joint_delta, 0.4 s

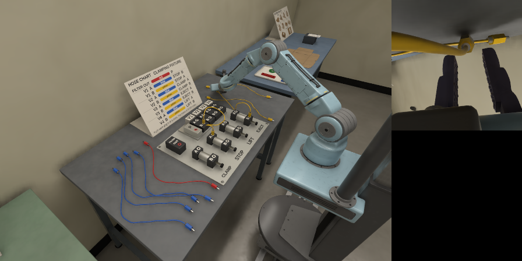R joints 20 58 8 85 -126 32 -57, 744 -251 32, 59 -52 -62, 66 75 0, 26. Torso joints 510. Base. Camera 110 875 747, 46 -61 -64, -81 -59 -1

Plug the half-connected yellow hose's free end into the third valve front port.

R501516502494469511523500 B500500500
